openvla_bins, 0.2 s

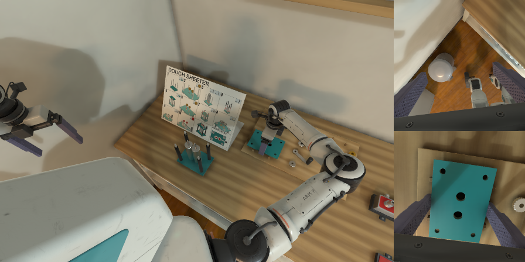R 333 59 954, 10 54 84, 54 -74 41, 104. L -467 50 672, 10 54 84, 95 -30 8, 128. Base. Camera 890, -10 -54 -84

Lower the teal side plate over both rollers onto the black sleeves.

127 125 123 128 128 128 187 128 128 128 128 128 128 255 128 128 128
